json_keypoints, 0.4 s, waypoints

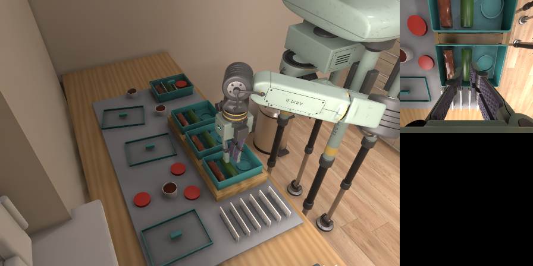R 577 160 107, 0 0 -100, -100 -1 0, 15. Base. Camera 897 640 715, -31 -67 -67, -90 43 0
{"arm": {"points": [576.4, 159.5, 227.5, 594.0, 159.8, 107.5, 559.5, 159.7, 107.4]}, "base": [0.0, 0.0, 0.000]}

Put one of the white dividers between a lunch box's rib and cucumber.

{"arm": {"points": [649.4, 288.9, 215.9, 667.1, 289.1, 96.0, 632.4, 289.0, 95.9]}}
